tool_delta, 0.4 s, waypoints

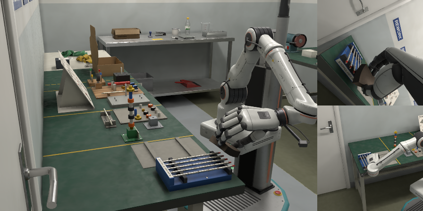R 253 515 1065, -61 73 31, -78 -51 -36, 44, tips 21 32 177, 30 98 178, 5 97 178, -18 90 173, -39 93 155. Base. Camera 600, 0 33 94, 100 0 0

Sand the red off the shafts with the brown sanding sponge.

R501499501501500500485t501506499i500497500m500498499r500501500l500501500 B500500500
